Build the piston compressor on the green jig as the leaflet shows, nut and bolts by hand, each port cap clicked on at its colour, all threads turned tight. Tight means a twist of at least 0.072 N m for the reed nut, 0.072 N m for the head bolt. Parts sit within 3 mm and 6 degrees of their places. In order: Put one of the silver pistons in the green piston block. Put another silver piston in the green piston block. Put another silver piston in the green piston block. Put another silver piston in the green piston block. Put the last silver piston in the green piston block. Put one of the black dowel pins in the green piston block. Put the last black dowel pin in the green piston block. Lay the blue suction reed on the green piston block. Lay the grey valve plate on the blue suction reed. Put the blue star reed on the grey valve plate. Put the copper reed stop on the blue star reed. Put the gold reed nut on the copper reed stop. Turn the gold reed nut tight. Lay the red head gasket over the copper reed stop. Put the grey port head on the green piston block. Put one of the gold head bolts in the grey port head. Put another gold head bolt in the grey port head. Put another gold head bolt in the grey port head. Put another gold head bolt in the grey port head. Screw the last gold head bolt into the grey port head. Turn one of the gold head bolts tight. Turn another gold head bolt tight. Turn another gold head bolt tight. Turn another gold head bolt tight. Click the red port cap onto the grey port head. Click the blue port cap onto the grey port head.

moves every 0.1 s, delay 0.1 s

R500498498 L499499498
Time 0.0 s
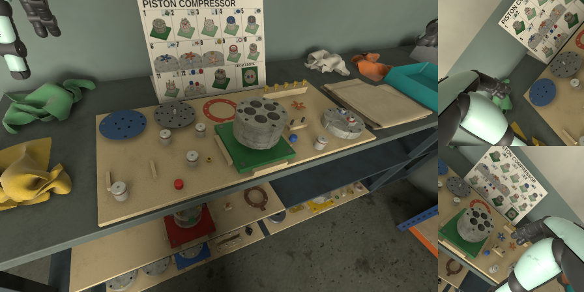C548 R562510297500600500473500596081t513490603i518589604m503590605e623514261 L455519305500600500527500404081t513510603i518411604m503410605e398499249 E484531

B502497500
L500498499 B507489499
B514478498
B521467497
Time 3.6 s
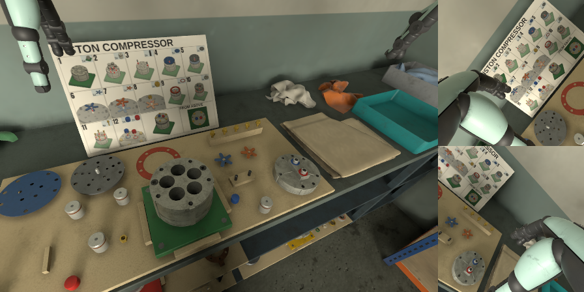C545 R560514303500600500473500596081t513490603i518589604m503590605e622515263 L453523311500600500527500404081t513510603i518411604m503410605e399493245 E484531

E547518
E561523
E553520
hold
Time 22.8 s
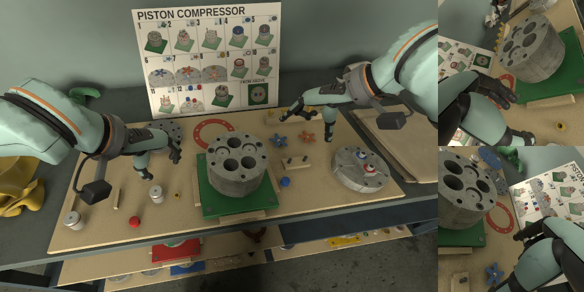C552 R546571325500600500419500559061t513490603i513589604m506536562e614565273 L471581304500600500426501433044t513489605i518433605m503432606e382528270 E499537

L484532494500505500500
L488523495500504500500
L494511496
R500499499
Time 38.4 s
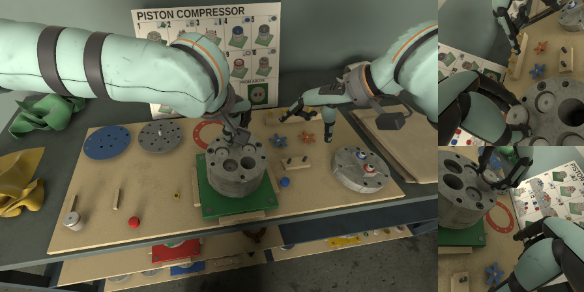C552 R546572325500600500419500559061t513490603i513589604m506536562e614565273 L509571320500600500441500419022t514480605i518445606m504446605e421519295 E499537

hold
L498499498
hold
hold
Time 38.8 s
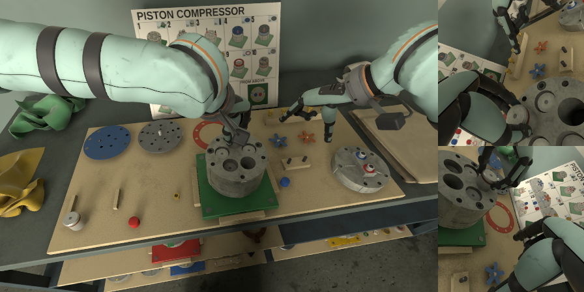C552 R546572325500600500419500559061t513490603i513589604m506536562e614565273 L509571320500600500441500419022t514480605i518445606m504446605e420519295 E499537

L499505498
L499510498t502479494i499516495m500506498
L499507499t501493499i499506499m500502500
Lt500501500i500499500m500499500
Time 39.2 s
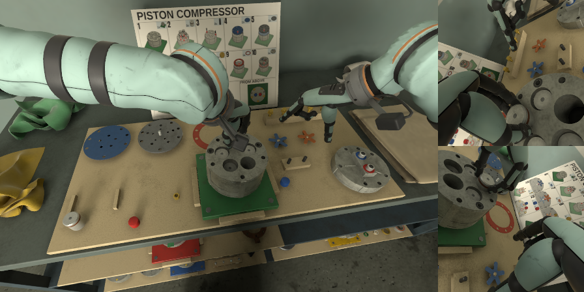C552 R546572325500600500419500559061t513490603i513589604m506536562e614565273 L509574320500600500441500419022t514480605i519445606m504446605e421521295 E499537

L499499498t500501500m500499500
Lt500501500i500498500m500498500
Lt500502500i500498500m500498500
Lt500505499i500493499m500494499
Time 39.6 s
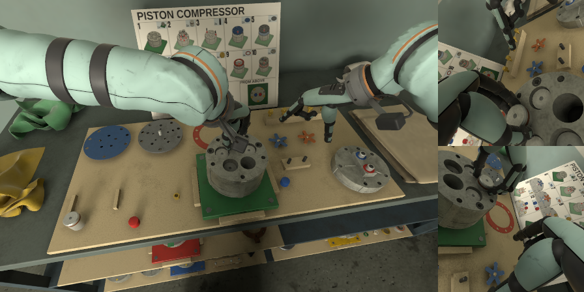C552 R546572325500600500419500559061t513490603i513589604m506536562e614565273 L509575320500600500441500419027t514482605i519443606m504443606e421521296 E499537

Lt500506499i499490499m500492499
Lt499503500i499492499
Li499498500m500497500
Lt499499500
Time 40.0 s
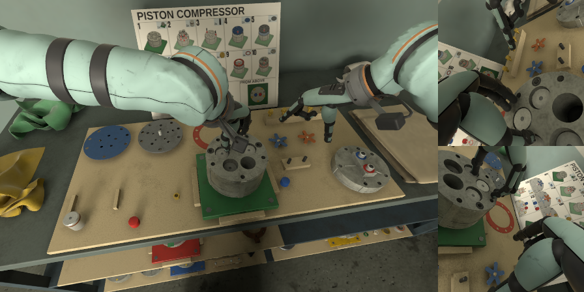C552 R546572325500600500419500559061t513490603i513589604m506536562e614565273 L509575320500600500441500419040t513487605i518434605m504436605e421521296 E499537

L499498499
L498497498t500502500i500498500m500497500
L491492496500501500500
L481488492500503500500
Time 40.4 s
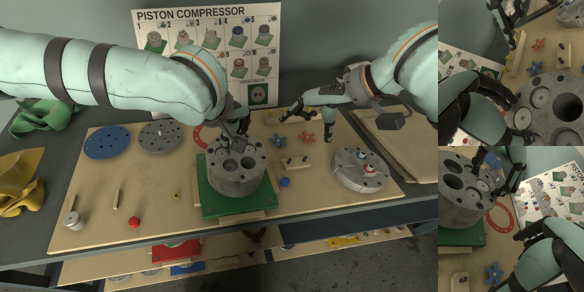C552 R546572325500600500419500559061t513490603i513589604m506536562e614565273 L508574320500600500441500419041t513487604i518434605m503434605e420521295 E499537

L467491485500506500500
L455496481500508500500
L449499480500508500500
L448501479499508501500
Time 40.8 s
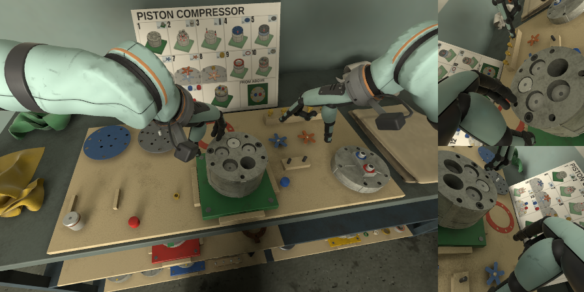C552 R546572325500600500419500558061t513490603i513589604m506536562e614565273 L492572314501600501434501425044t513489605i518433605m503433605e405520289 E499537

L449503478499509501500
L450504479499509501500
L450506479499509501500
L450507479499509500500
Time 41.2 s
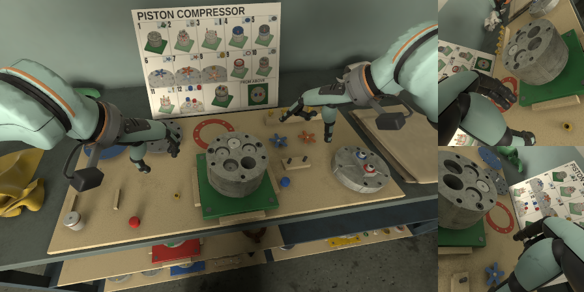C551 R546572325500600500419500558061t513490603i513589604m506536562e614565273 L470573305500600501424500435044t513489605i518433605m503433605e384523271 E499537

L450509479499509500500
L452512480499509501500
L453517480500509501500
L454521481500508500500
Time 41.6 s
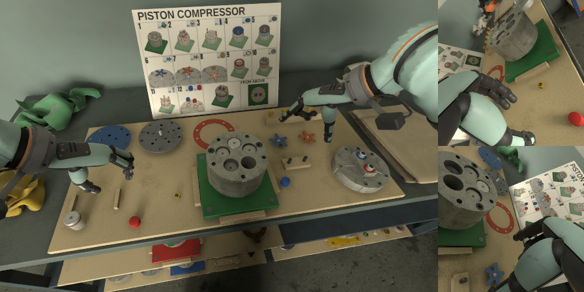C551 R546572325500600500419500558061t513490603i513589604m506536562e614565273 L449579297500600500416500446044t513489605i518433605m503433605e371522245 E499537

L456523482499508500500
L459524483499508501500
L467520486500507501500
L476514490500505501500
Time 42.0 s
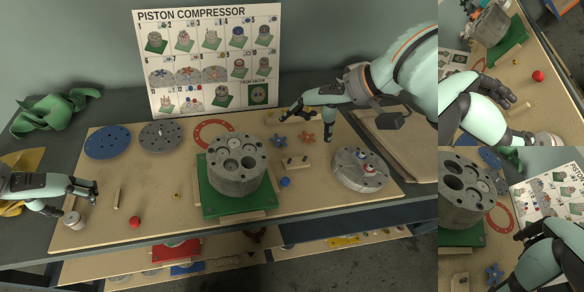C551 R546572325500600500419500558061t513490603i513589604m506536562e614565273 L430590289501600501410501456044t513489605i518433605m503433605e370518227 E499537

L487506494
L496501497
hold
hold
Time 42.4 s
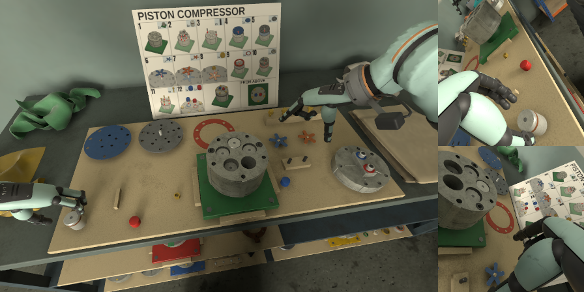C551 R546572325500600500419500559061t513490603i513589604m506536562e614565273 L425593287500600501409500459044t513489605i518433605m503433605e370517223 E499537

hold
L500498499
L501502500500501500500
L503509501
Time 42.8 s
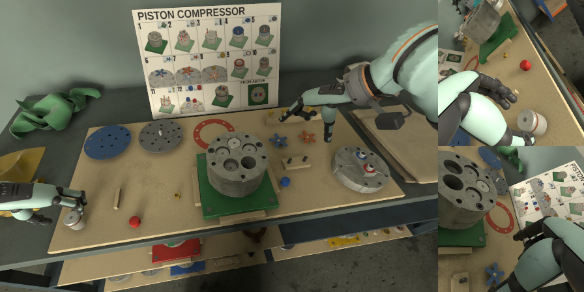C551 R546572325500600500419500559061t513490603i513589604m506536562e614565273 L425593288500600500408500460044t513489605i518433605m503433605e370517224 E499537

L503512501
L501512500
L500508499
L500503499500500500500
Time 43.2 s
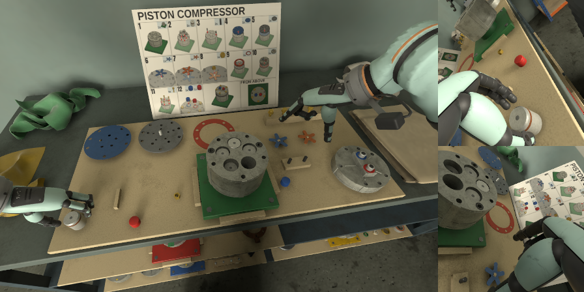C551 R546572325500600500419500559061t513490603i513589604m506536562e614565273 L426598288500600500408500460044t513489605i518433605m503433605e369519227 E499537

hold
hold
Lt500494500i500505500m500504500
hold
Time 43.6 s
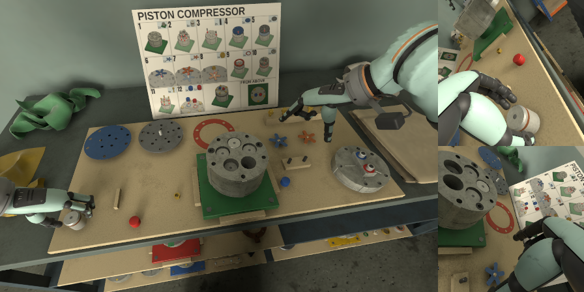C551 R546572325500600500419500559061t513490603i513589604m506536562e614565273 L426599288500600500408500460043t513488605i518433605m503433605e369519227 E499537

Li500505500m500504500
Lt500496500i500505500m500504501
Lt500496500i500505500m500504501
Lt500496500i500505500m500505500
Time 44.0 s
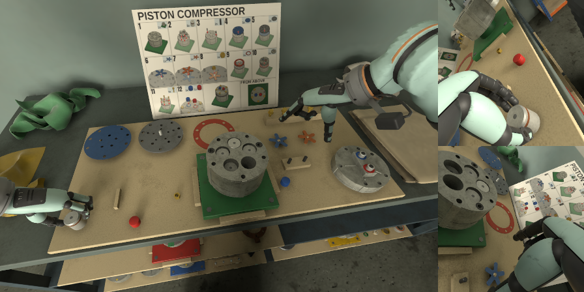C551 R546572325500600500419500559061t513490603i513589604m506536562e614565273 L426599288500600500408500460031t513483605i518439605m504438605e369519227 E499537

Lt500495500i500505500m500506500
Lt500501500i500501500m500506500
Lt500501500m500505500
Lt500494499i500505499m500501499
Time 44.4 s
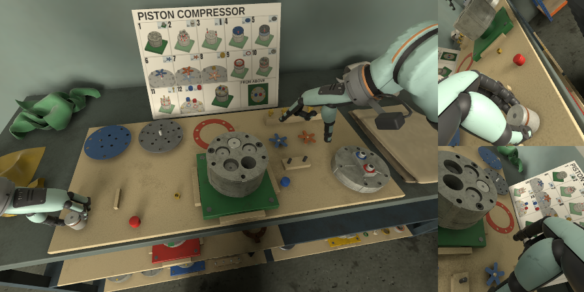C551 R546572325500600500419500559061t513490603i513589604m506536562e614565273 L426599288500600500408500460026t513482605i518442606m504444606e369519227 E499537

Lt501482495i500511497m500503498
Lt502477493i499513496m500505497
Lt502479494
Li499513496m500506498
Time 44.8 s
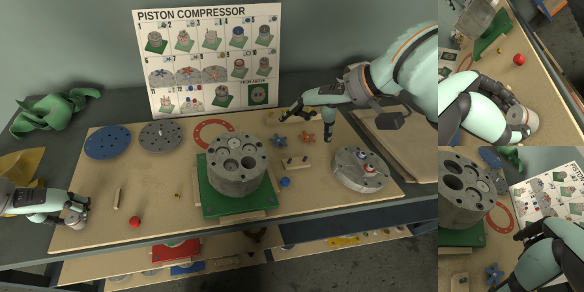C551 R546572325500600500419500559061t513490603i513589604m506536562e614565273 L426599288500600500408500460023t513479604i518443605m503444605e369519227 E499537

Lt502480494i500514496
Lt502479494m501506498
Lt502478493
Li499515495m500507498
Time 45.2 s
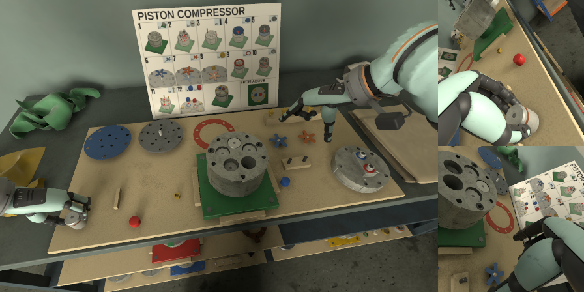C551 R546572325500600500419500559061t513490603i513589604m506536562e614565273 L426599288500600500408500460023t513479604i518443605m503444605e369519227 E499537

L501498499
Lt503477492
L501498499i498516495m501508497
Lt503476492
